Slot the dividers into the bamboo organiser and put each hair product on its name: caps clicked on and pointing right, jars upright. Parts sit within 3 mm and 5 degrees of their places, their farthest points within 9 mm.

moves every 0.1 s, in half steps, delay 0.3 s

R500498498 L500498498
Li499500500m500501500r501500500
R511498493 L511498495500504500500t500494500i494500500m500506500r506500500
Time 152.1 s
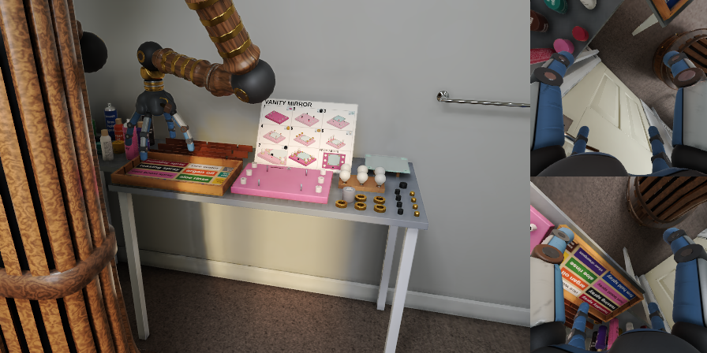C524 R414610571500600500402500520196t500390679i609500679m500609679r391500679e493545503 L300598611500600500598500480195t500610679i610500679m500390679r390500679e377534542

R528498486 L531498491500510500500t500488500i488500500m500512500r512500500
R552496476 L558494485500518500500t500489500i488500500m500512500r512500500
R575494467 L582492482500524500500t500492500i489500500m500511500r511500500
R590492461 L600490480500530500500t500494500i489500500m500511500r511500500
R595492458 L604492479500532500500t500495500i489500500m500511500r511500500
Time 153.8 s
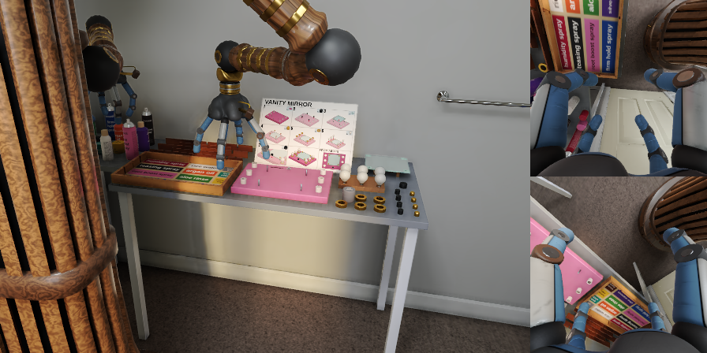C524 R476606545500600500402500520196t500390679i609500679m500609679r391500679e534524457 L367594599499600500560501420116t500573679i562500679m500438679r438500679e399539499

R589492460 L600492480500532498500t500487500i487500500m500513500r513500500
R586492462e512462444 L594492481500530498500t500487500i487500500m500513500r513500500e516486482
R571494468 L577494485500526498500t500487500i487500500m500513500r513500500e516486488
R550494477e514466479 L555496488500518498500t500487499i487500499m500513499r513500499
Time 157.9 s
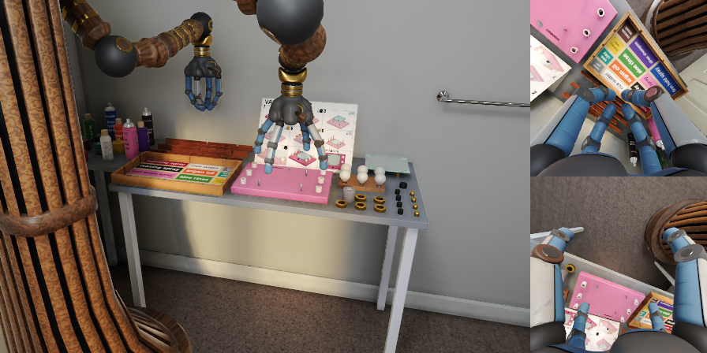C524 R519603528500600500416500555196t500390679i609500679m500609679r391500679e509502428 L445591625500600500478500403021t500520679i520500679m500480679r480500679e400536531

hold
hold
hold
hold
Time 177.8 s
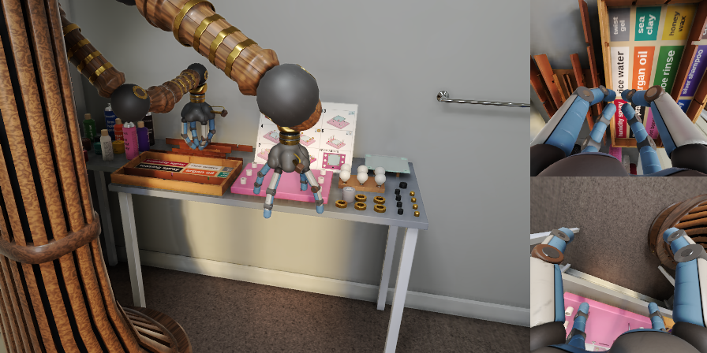C524 R519637528500600500416500554196t500390679i609500679m500609679r391500679e510537429 L435636643497600504551505414021t500520679i520500678m500480679r479500679e403569542

L476500603
L474500603503500495500
L473500601
L475500599
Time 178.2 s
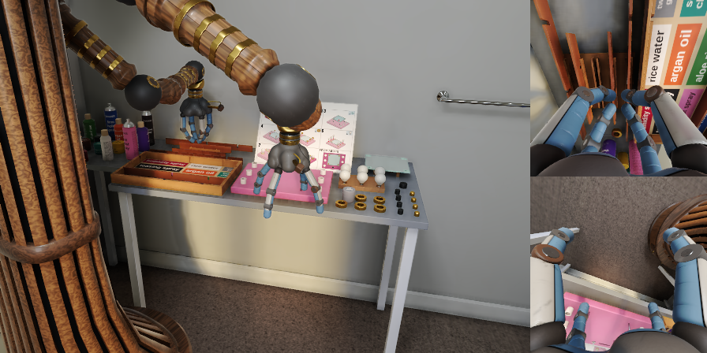C524 R519637528500600500416500554196t500390679i609500679m500609679r391500679e510537429 L429636669499600505551505414021t500520679i520500678m500480679r479500679e407566561

L477502597504500497500
L479508588503500495500e491472582
L485514561e489480558
L493520532504500497500e489492532
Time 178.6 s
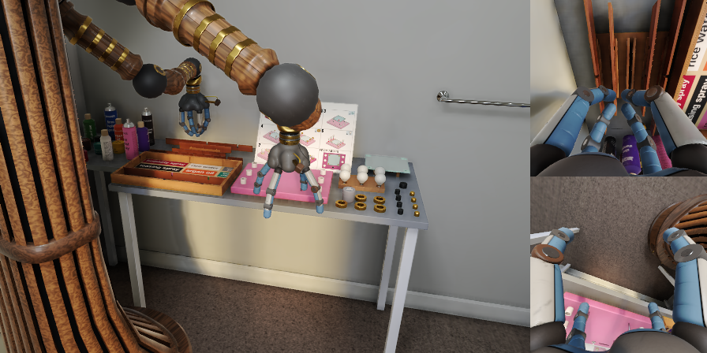C524 R519637528500600500416500554196t500390679i609500679m500609679r391500679e510537428 L424637691500600505551504414021t500520678i520500678m500480679r479500679e407561582

L498514511
hold
hold
L498498500
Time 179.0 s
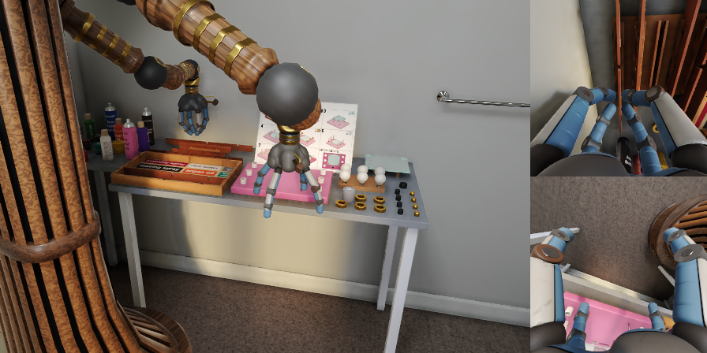C524 R519637528500600500416500554196t500390679i609500679m500609679r391500679e509537428 L421641703502600506551504414021t500520678i520500678m500480679r479500679e405557596

hold
hold
hold
hold
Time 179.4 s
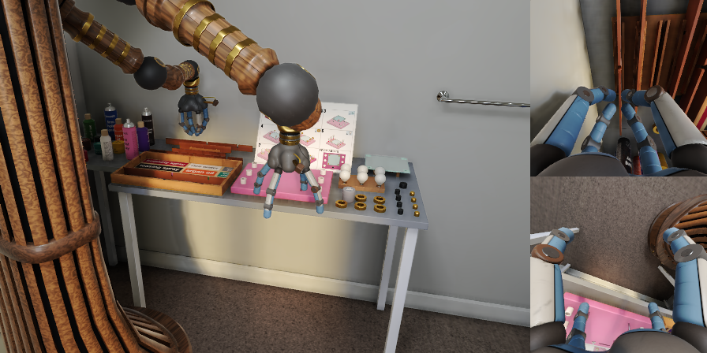C524 R519637528500600500416500554196t500390679i609500679m500609679r391500679e509537428 L421641703502600507551505414021t500520678i520500678m500480679r479500679e405557596

L500514498502502500500
L500530498
L498534498502500500500
L496532499
L497530496
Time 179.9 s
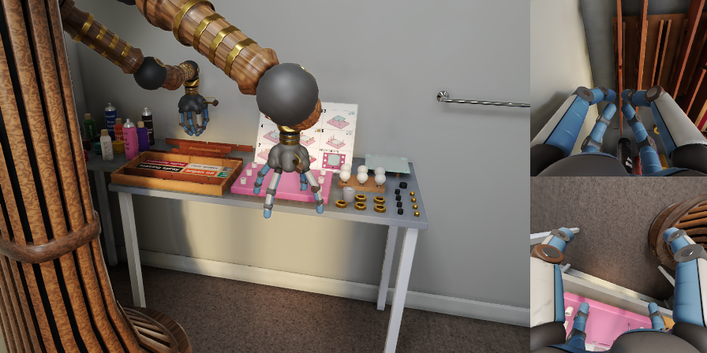C524 R519637528500600500416500554196t500390679i609500679m500609679r391500679e509537428 L422642703502600507551505414021t500520678i520500678m500480679r479500679e404558596

L498524498
L498512498
hold
L498498500
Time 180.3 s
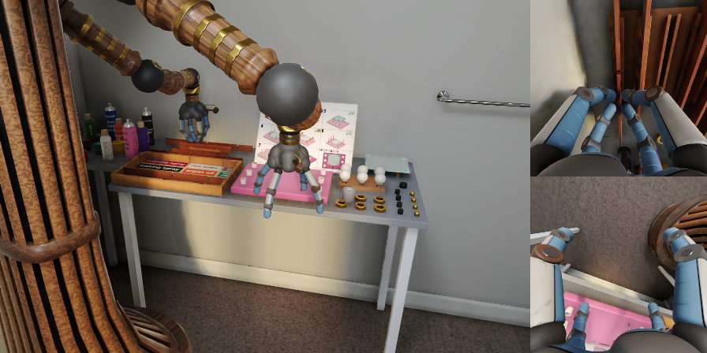C524 R519637528500600500416500554196t500390679i609500679m500609679r391500679e509537428 L422650703502600508551506414021t500520678i520500678m500480679r479500679e402560596

Lt500498500i499500500m500502500r502500500
Lt500496500i496500500m500505500r504500500
Lt500496500r504500500
L498498498t500496500i496500500m500505500r505500500
Lt500496500i496500500m500505500r505500500
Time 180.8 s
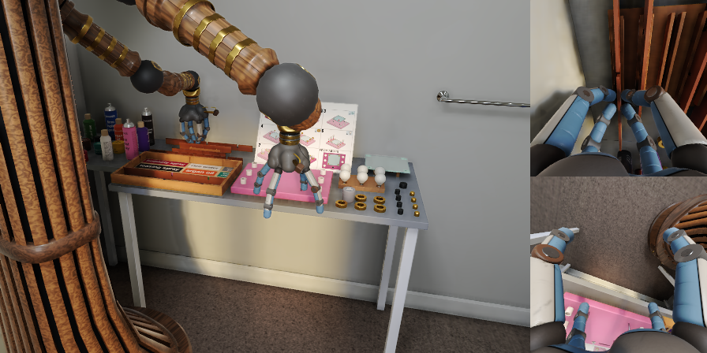C524 R519637528500600500416500554196t500390679i609500679m500609679r391500679e509537428 L422652703502600508551506414020t500520678i520500678m500480679r480500679e401560597

Lt500501500i501500500m500501500r505500500
Lt500492495i488501493m500513492r512500493
Lt500483489i475501483m499526482r524499483
Lt500477485i467501476m498534475r532498475
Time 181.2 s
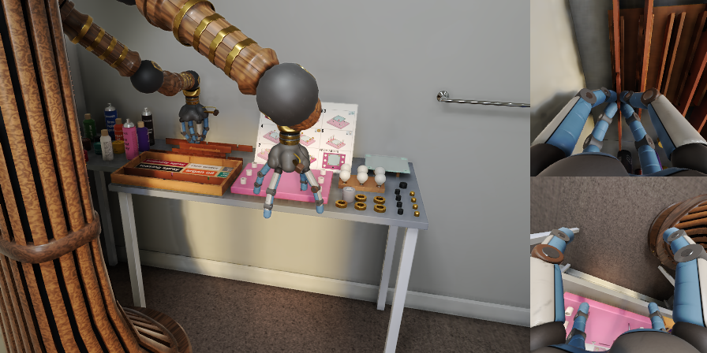C524 R519637528500600500416500554196t500390679i609500679m500609679r391500679e509537428 L422651703502600508551506414011t500515679i516500679m500485680r484500679e401560597

Lm498531476r530498477
Li470502478m498531477
Lr528497478
hold
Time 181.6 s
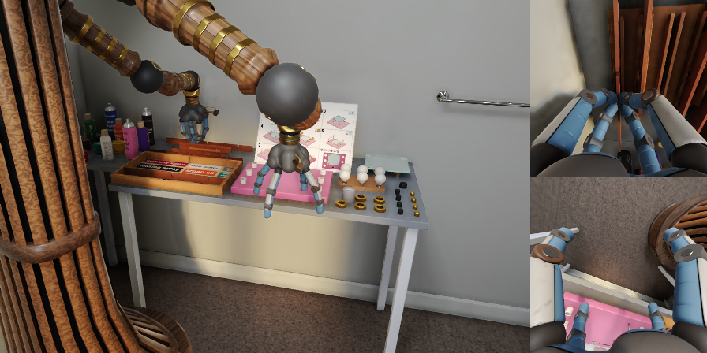C524 R519637528500600500416500554196t500390679i609500679m500609679r391500679e509537428 L422652703502600508551506414005t500513677i513499677m502488677r488502677e401560597

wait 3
L498478500
L497456496
L496436485i470503478m497530477r528496479
L489428467e525494464
L484442436498502500500e523506438
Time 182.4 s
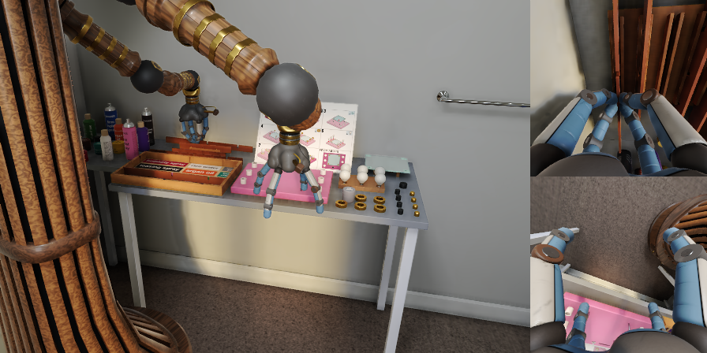C524 R519637528500600500416500554196t500390679i609500679m500609679r391500679e509537428 L422650703502600508551506414004t500512677i513499677m502488677r489502676e402560596

L478464410496500501500
L474488397
L473502395496500503500
L473506395t501480486i470504478m496530477r528495479e484536409
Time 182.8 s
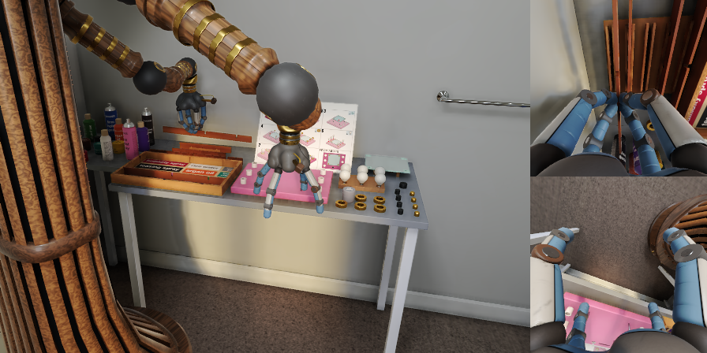C524 R519637528500600500416500554196t500390679i609500679m500609679r391500679e509537428 L420636696502600509550506414004t500512677i513499677m502488677r489502677e406560586

L473508395e480530410
L473508393494500501500e474528411
L473508393e470524412
L473508393e468520410
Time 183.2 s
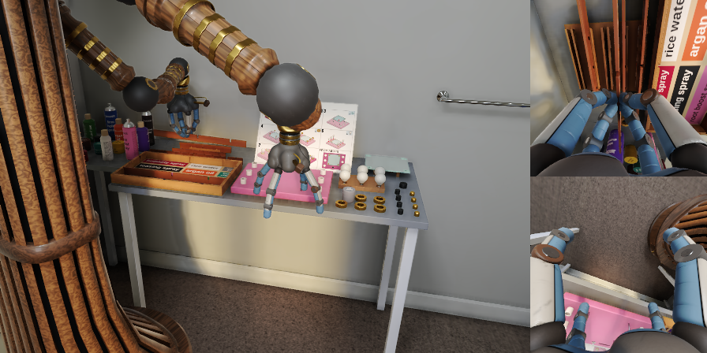C524 R519637528500600500416500555196t500390679i609500679m500609679r391500679e510537428 L416635676502600508550506414004t500512677i513499677m502488677r489502677e403569564

L473508395494500503500
L474510399t501480486i470505478r528494479
L475512407
L481516430
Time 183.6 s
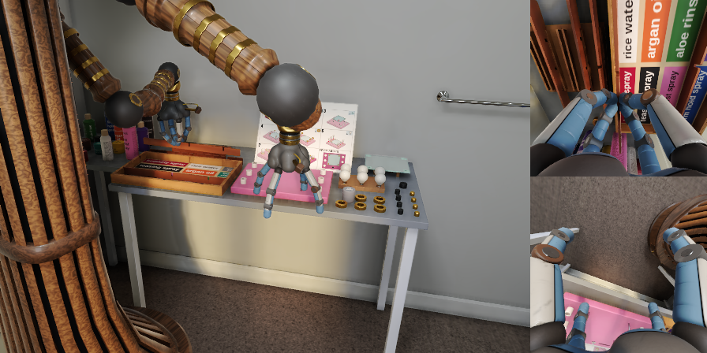C524 R519637528500600500416500554196t500390679i609500679m500609679r391500679e510537429 L411636653502600507550505414004t500512677i513499677m502488677r489502677e396576542

L487518455
L493512479t501480486i470506478m495530477r528493479
L497504494496500501500t501480486
Lt501480486
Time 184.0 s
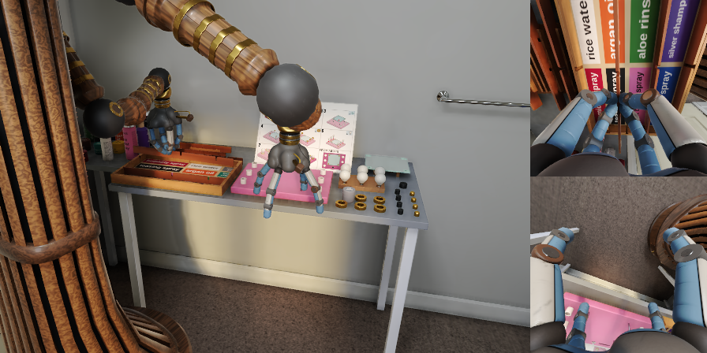C524 R519637528500600500416500554196t500390679i609500679m500609679r391500679e510537429 L406638632501600506550504414004t500512677i513499677m502488677r489501677e389577524

Lt501480486
Lt501480486
Lt502480487
Lt502480487
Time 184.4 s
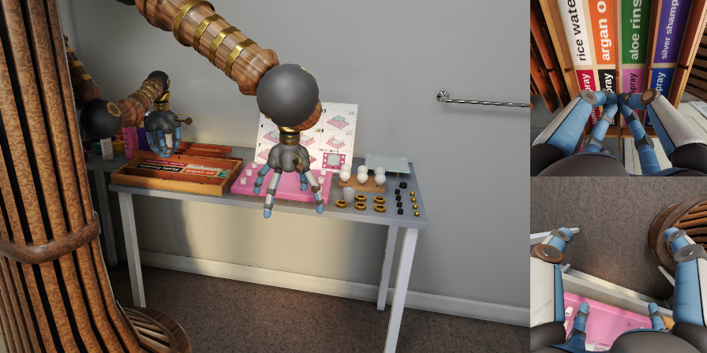C524 R519637528500600500416500554196t500390679i609500679m500609679r391500679e510537429 L405641628501600504550503414004t500512677i513499677m502488677r489501677e388576523

Lt502480486
Lt502480486i470507478r527492480
Lt502480486
Lt502480486m494530477
Lt502480486
Lt502480486
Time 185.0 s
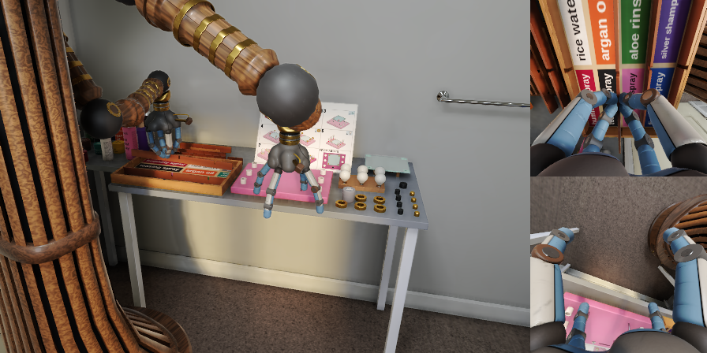C524 R519637528500600500416500554196t500390679i609500679m500609679r391500679e510537429 L405640628501600503550503413004t500512677i513499677m502488677r489501677e388576523

Lt502480486
Lt502480486
Lt502480486
Lt502480486r527491479
Lt502480486
L495506497t502480486i470508477
L495514493t502480486
L497514494t502480486
L498510498t502480486m493530477
L498508502500498500500t502480486
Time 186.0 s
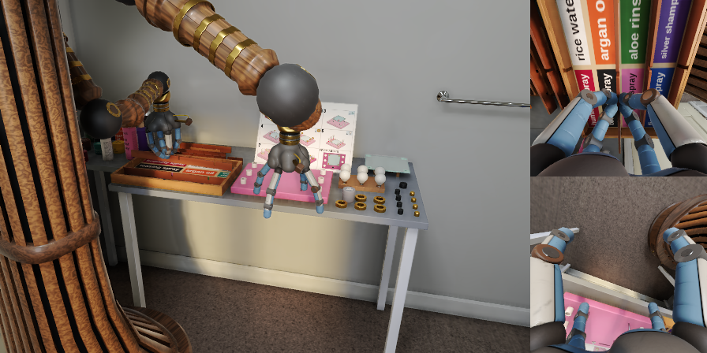C524 R519637528500600500416500554196t500390679i609500679m500609679r391500679e510537429 L405641628501600503550503414004t500512677i513499676m502488677r488501677e388576523

L501506504t502480486
L502504502t502480486
L502504500t502480486r528490479
L500504498500500498500t502480486i470509478
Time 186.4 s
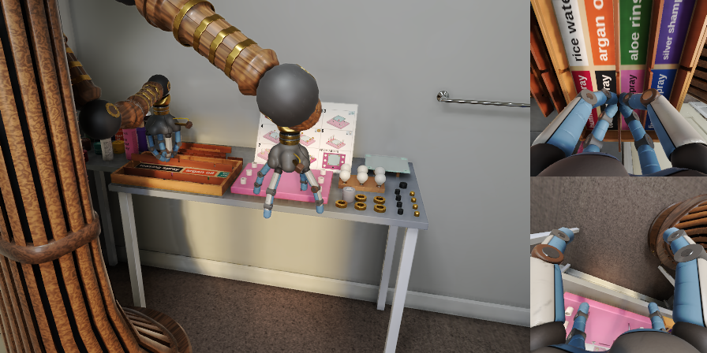C524 R519637528500600500416500554196t500390679i609500679m500609679r391500679e510537429 L405644627500600503551503414004t500512677i513499676m501488677r488501677e388577522

L497506496t502480486
L495506497500500498500t503480486
L498504498500500498500t503480486
Lt503480486
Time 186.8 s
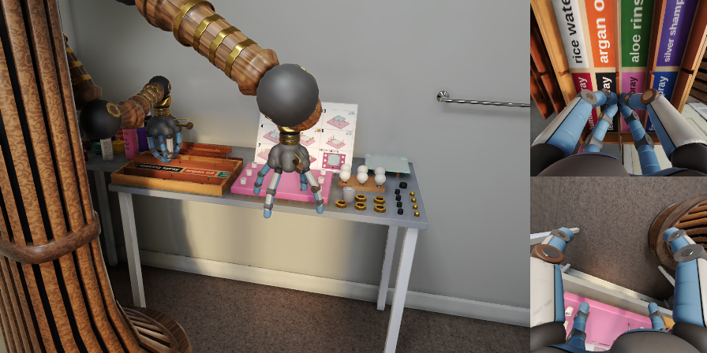C524 R519637528500600500416500554196t500390679i609500679m500609679r391500679e510537429 L405645628501600503551502414004t500512676i513499676m501488677r488501677e388577523

Lt503480486
Lt503480486
Lt503480486m493531477
Lt503480486i470510478r528489479
Lt503480487
Lt503480487
Lt503480486
Lt503480486m492531477
Lt503480486
Lt503480486
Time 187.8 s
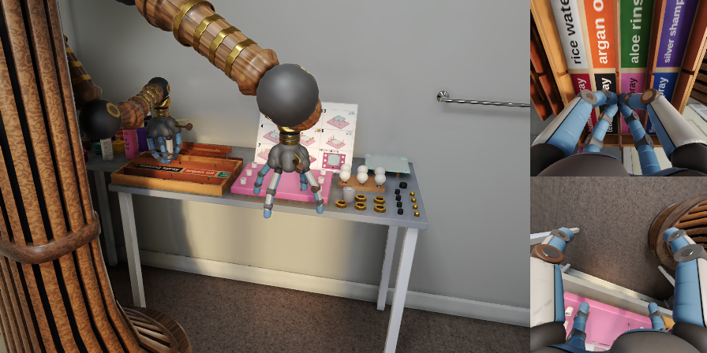C524 R519637528500600500416500554196t500390679i609500679m500609679r391500679e510537429 L405646627502600503551501414004t500512677i513499676m501488677r488501677e388577523

L498498500500500498500t503480486
Lt503480487
L496500501500500498500t503480487
L498504500499498496500t503480486r528488479
L498506500500498498500t503480486i470511478
L498504500t503480486
L496504501500500502500t503480486
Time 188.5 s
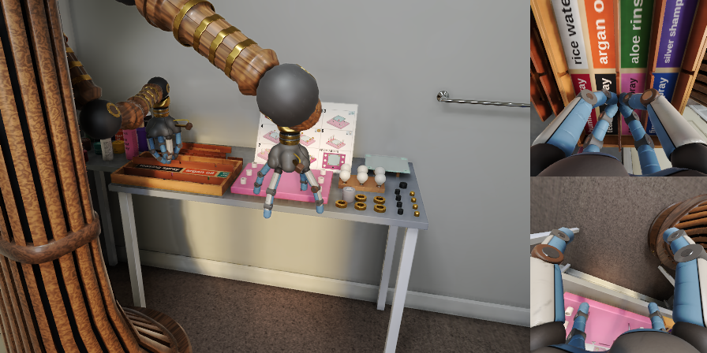C524 R519637528500600500416500554196t500390679i609500679m500609679r391500679e510537429 L405646627503600503551501414004t500512677i513499676m501488677r488501677e388577523

L498504498503500504500t503480486
L498504498503500504500t503480486
L498502498t503480486
L498502498501502504500t503480486
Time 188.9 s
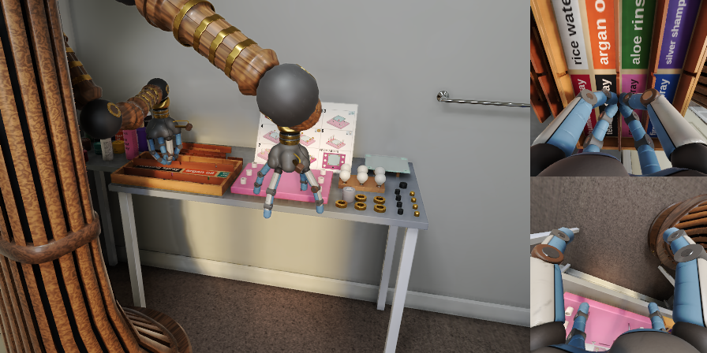C524 R519637528500600500416500554196t500390679i609500679m500609679r391500679e510537429 L406648628504600502552500414004t500512677i513499676m501488677r488501677e388577523

L498502498t503480486m491531476
Lt503480487
Lt503480487
L498500498500500502500t503480487
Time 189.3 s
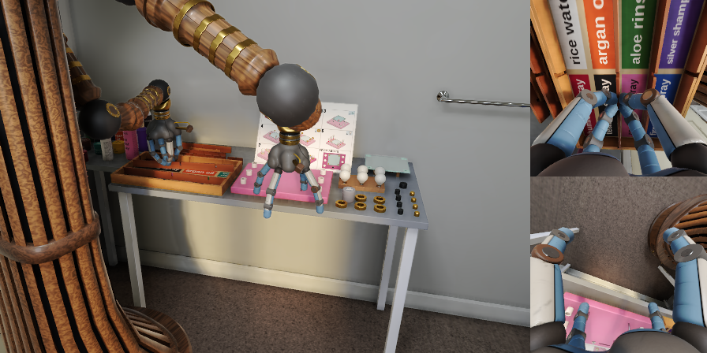C524 R519637528500600500416500554196t500390679i609500679m500609679r391500679e510537429 L405648627502600504551502414004t500512676i513499676m501488677r488501677e387577522

Lt503480487i470512478r528487479
Lt503480487
Lt503480487
Lt504480486
Lt504480486
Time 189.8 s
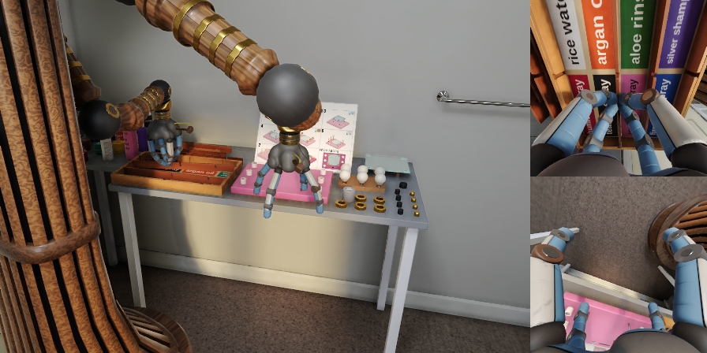C524 R519637528500600500416500554196t500390679i609500679m500609679r391500679e510537429 L405649627501600504551503414004t500512677i513499676m501488677r488501677e387577522

Lt504480486
Lt504480487
L498498500t504480487
L498488498503500504500t504480487
L500476498505500505500t504480486r528487478
L500472498505500507500t504480486i471513478
L498472498503500508500t504480486
L490478502503502506500t504480487
L485486504503502506500t504480487e512492498
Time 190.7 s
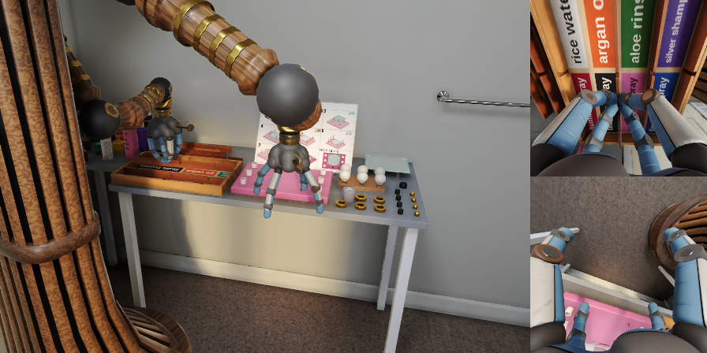C524 R519637528500600500416500554196t500390679i609500679m500609679r391500679e510537429 L406645627499600506551506414004t500512677i513499676m501488677r488501677e388576521

L486492502t504480487r528486479e514490498
Lt504480486
Lt504480486
Lt504480486m490531476
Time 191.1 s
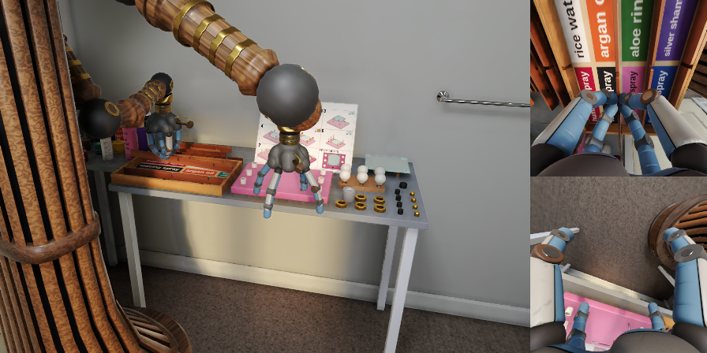C524 R519637528500600500416500554196t500390679i609500679m500609679r391500679e510537429 L404641628495600508550509414004t500512677i513499676m501488677r488501677e389575520

Lt504480486r528486478
Lt504480487
Lt504480487
Lt504480487
L498500500500500498500t504480486
Lt504480486r528485478
Lt504480486i471514478
Lt504480487
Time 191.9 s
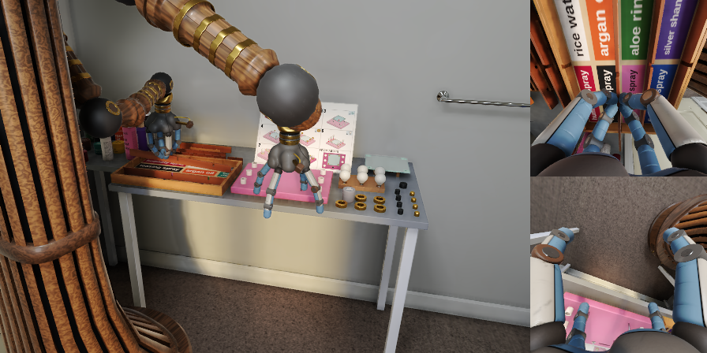C524 R519637528500600500416500554196t500390679i609500679m500609679r391500679e510537429 L404641628494600508550510414004t500512677i513499676m501488677r488501677e389575520

Lt504480487
L496500499499500496500t504480487
L496502499499500494500t504480486
L496504499499502494500t504480486
L498506498499502494500t504480486
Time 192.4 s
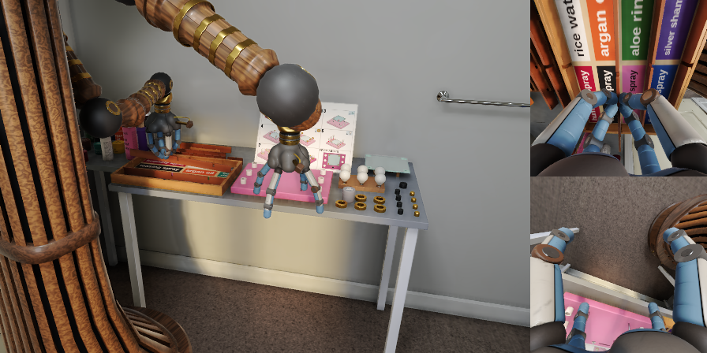C524 R519637528500600500416500554196t500390679i609500679m500609679r391500679e510537429 L404641628495600508550509414004t500512677i513499676m501488677r488501677e389575520

L500506498t504480486
L500508498t504480486
L500508502t504480486
L501508504t504480486
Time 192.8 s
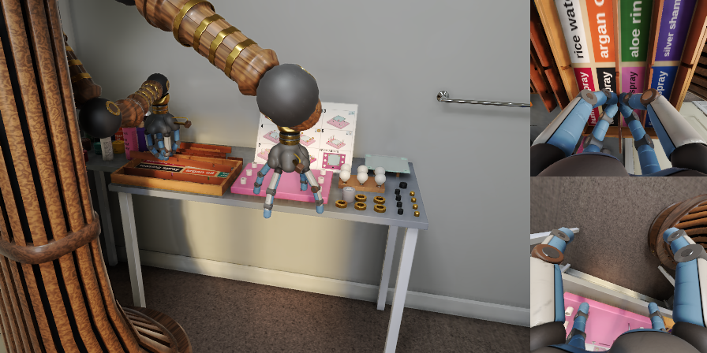C524 R519637528500600500416500554196t500390679i609500679m500609679r391500679e510537429 L403643628500600507550506414004t500512677i513499676m501488677r488501677e389575520

L500506502t504480486
L502504498t504480487
L499504496502500498500t504480487
L497504496499500496500t504480486r528484478
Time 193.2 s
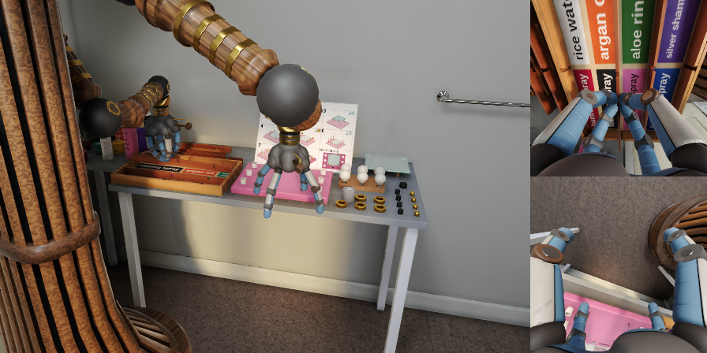C524 R519637528500600500416500554196t500390679i609500679m500609679r391500679e510537429 L404645628500600507550506414004t500512677i513499676m501488677r488501677e389575520

L498504498t504480486
L500506500500500498500t504480486
Lt504480486
L500500498t504480487i471515478m489532476
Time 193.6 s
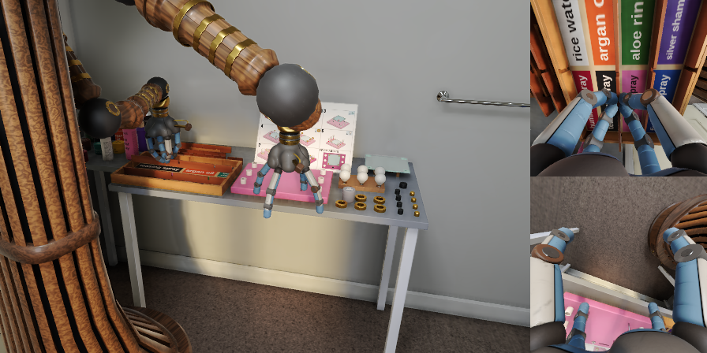C524 R519637528500600500416500554196t500390679i609500679m500609679r391500679e510537429 L404646628501600507550505414004t500512677i513499676m501488677r488501677e389575520

Lt505480487
Lt505480486
Lt505480486m489532475
Lt505480486
Lt505480486
Lt505480486
Lt505480486
Lt505480486
L500500500t505480486
L500508500t505480486
L500518498500500500500t505480486
L500522498t505480487
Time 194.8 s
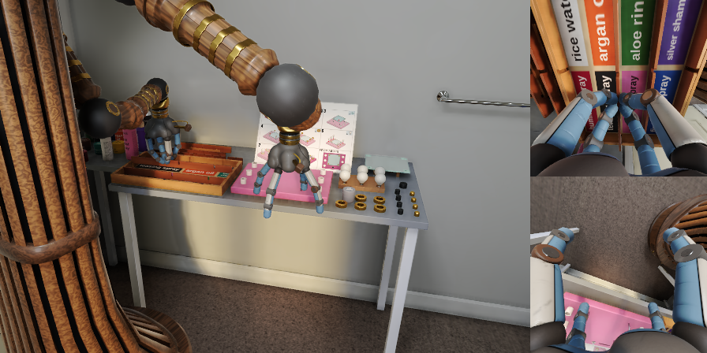C524 R519637528500600500416500554196t500390679i609500679m500609679r391500679e510537429 L404646628502600507551505414004t500512677i513499676m501488677r488501677e389575520

L500524498t505480487i471516478
L502524498500500502500t505481487
L500522500t505480487r528484478
Lt505480487
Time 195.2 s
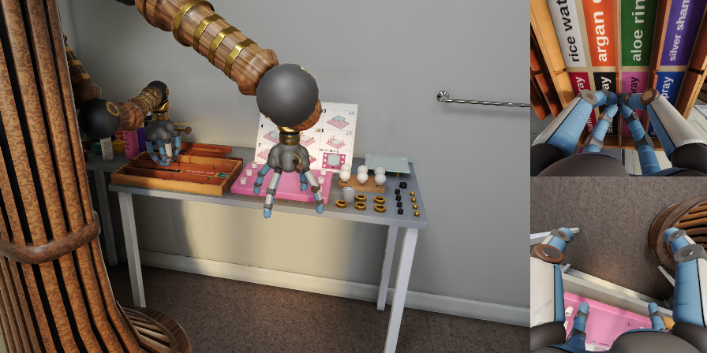C524 R519637528500600500416500554196t500390679i609500679m500609679r391500679e510537429 L404650628502600507551505414004t500512676i513499676m501488677r488500677e388575520

L500512498i470501478m499531476r530499477
hold
hold
hold
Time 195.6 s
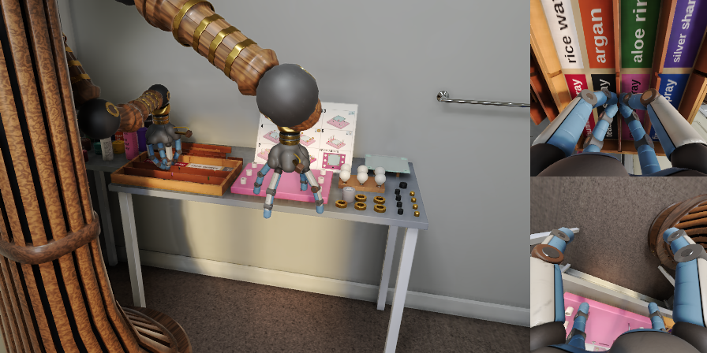C524 R519637528500600500416500555196t500390679i609500679m500609679r391500679e510537429 L404652628501600507551505414004t500512677i513499676m501488677r488501677e388576521

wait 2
L498506498
L497500496500500498500
L497500492
L496500486e512484488
L496506485e522478488
L496510488e521482493
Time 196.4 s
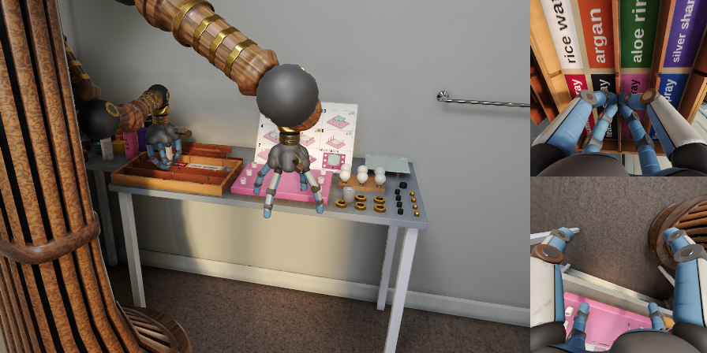C524 R519637528500600500416500554196t500390679i609500679m500609679r391500679e510537429 L404652627501600507551505414004t500512676i513498676m502488677r489501676e388576520

L497510492e512492498
hold
hold
L497504496t500490494i484502490m499517490r515500490
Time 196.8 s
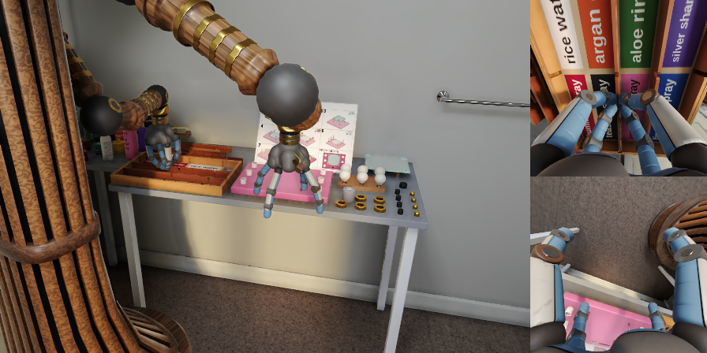C524 R519637528500600500416500555196t500390679i609500679m500609679r391500679e510537429 L404652626502600507551505414004t500511676i513497676m502488677r489501676e391572518

L500500498t500499500i499500500m500501500r501500500
L500500500t500501500i501500500m500499500r499500500
Lt500501499i501500499m500499499r499500499
Lt500502499i501501499m500499499r499500499
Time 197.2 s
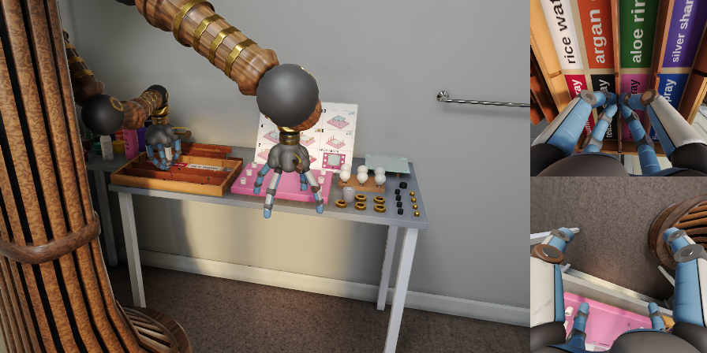C524 R519637528500600500416500554196t500390679i609500679m500609679r391500679e510537429 L404652626502600507551505414005t500511677i513497677m502487677r488501676e392572518

Lt500502499i502501499m500498499r498500499
Lt500502500i502501500
Lr498499500
Lr499499500
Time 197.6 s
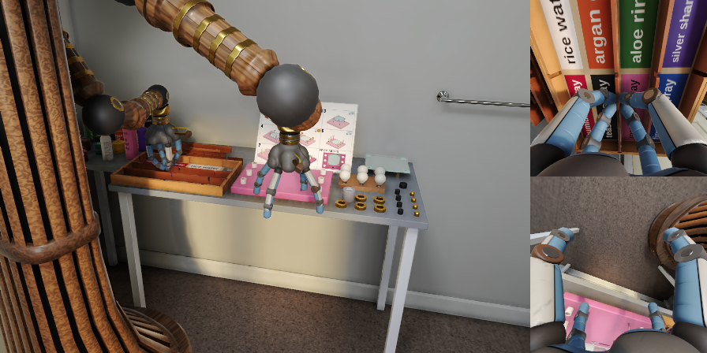C524 R519637528500600500416500554196t500390679i609500679m500609679r391500679e510537429 L405652626502600507551505414011t500514676i516497676m502484677r486501676e392572518

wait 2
L496480499
L500458500
L515440508498500502500
L533434517497500505500t500503501i501501501m499498501r497500502
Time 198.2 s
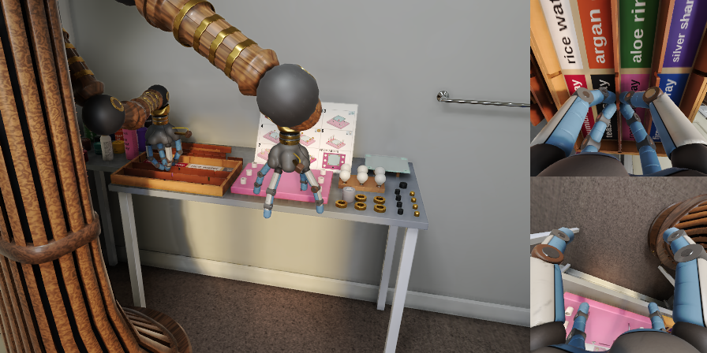C524 R519637528500600500416500554196t500390679i609500679m500609679r391500679e510537429 L404652626502600507551505414013t500515676i517498676m502483677r484500676e392572519

L557448529497500507500t500504502i502502502m498497502r496500503
L579472540t500504502i503502502
L588488545499500504500r497500501
L590494545499500504500
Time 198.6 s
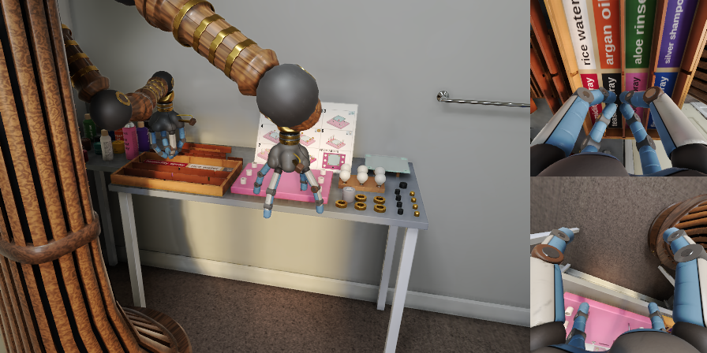C524 R519637528500600500416500554196t500390679i609500679m500609679r391500679e510537429 L410639629499600506550505414015t500517677i518498677m502482677r483500677e397569521

L592498542500500502500
L590500543500500502500
L592498542500500502500t500501500m500499500
L590498543500500502500
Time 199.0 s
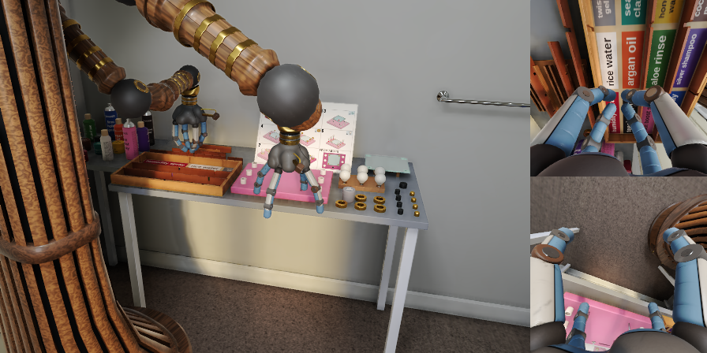C524 R519637528500600500416500554196t500390679i609500679m500609679r391500679e510537429 L430637639495600504550506414020t500520678i520500678m500480679r480500678e407564533

L587502541500500502500
L579508538500500502500e530462572
L557514525e519472556
L532518513500502498500
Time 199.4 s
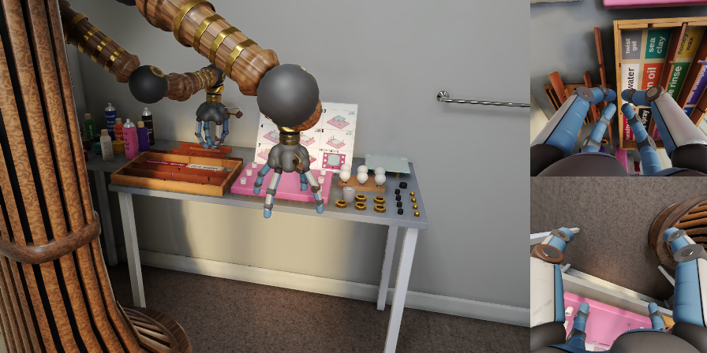C524 R519637528500600500416500554196t500390679i609500679m500609679r391500679e510537429 L450637648491600502550507414021t500521678i520500678m500480679r479500679e415557548

L511514502
L500504498502500498500
hold
L498500498
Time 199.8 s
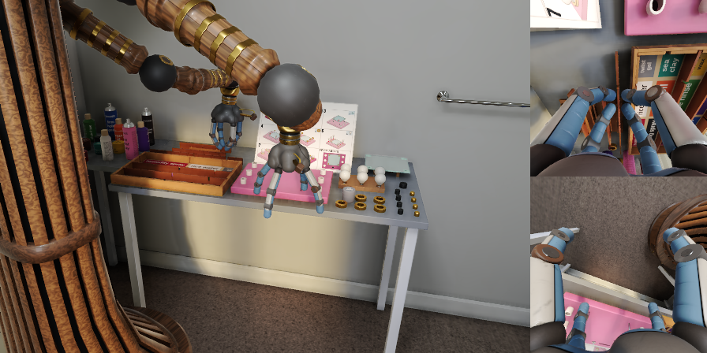C524 R519637528500600500416500554196t500390679i609500679m500609679r391500679e510537429 L460640653489599502550507414022t500521678i520500678m500479679r479500679e420551561

hold
hold
hold
hold
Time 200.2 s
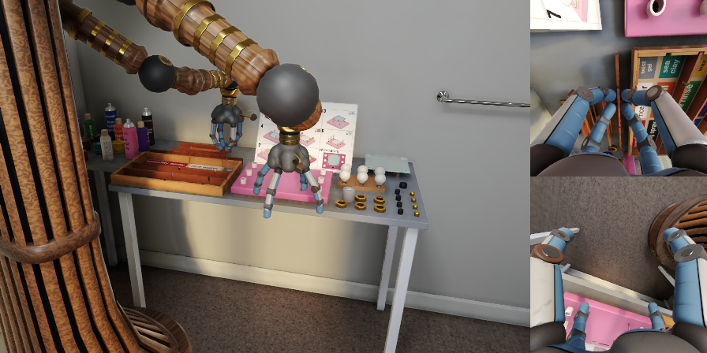C524 R519637528500600500416500555196t500390679i609500679m500609679r391500679e510537428 L461640653490599502550507414022t500521678i520500678m500479679r479500679e419551561

L480502503
L463508508
L449512512
L443514513
L441516513
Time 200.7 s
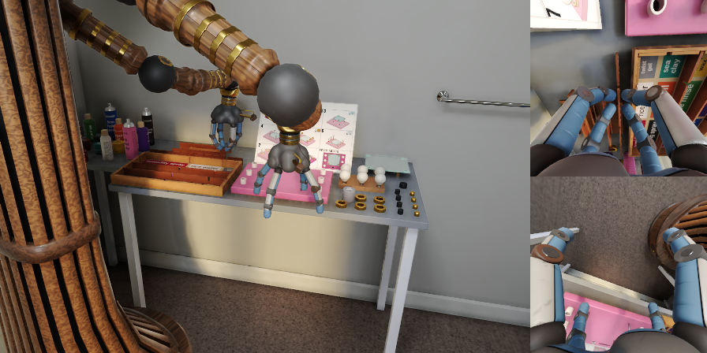C524 R519637528500600500416500554196t500390679i609500679m500609679r391500679e510537429 L459641654490599503550507414022t500521678i520500678m500479679r479500679e419552560

L445516513e488514504
L459520509
L472526504
L486528502
